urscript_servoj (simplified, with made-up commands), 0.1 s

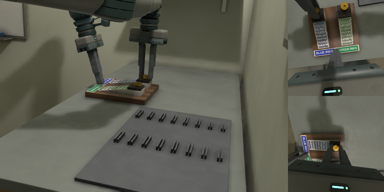R joints 83 16 -87 77 -97 90 14, 690 -54 65, 0 0 -100, 72 -69 0, 25. L joints 97 19 -114 119 -113 62 -107, 530 -6 35, 25 -17 -95, -57 -82 0, 0. Torso joints 783. Base. Camera 291 -1109 338, 33 89 -30, 94 -33 6
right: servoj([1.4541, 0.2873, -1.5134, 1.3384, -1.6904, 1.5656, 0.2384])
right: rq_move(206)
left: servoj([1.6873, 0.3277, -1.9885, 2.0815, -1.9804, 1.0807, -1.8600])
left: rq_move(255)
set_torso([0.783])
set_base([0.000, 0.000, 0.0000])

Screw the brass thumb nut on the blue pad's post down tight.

right: servoj([1.4410, 0.2858, -1.4901, 1.3371, -1.7064, 1.5828, 0.8470])
right: rq_move(231)
left: servoj([1.6848, 0.3270, -1.9908, 2.0793, -1.9833, 1.0807, -1.8596])
set_base([0.000, 0.000, -0.0002])
